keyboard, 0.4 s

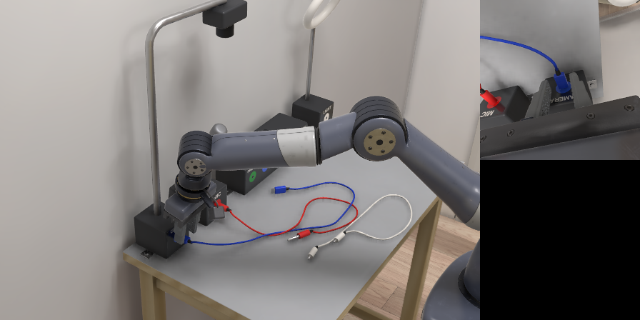R -93 934 1160, -12 98 16, -58 6 -81, 32. Base. Camera 996, 1 54 84, 100 -2 0

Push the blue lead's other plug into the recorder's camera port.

> d47 r31 w16 q7 j1 x13
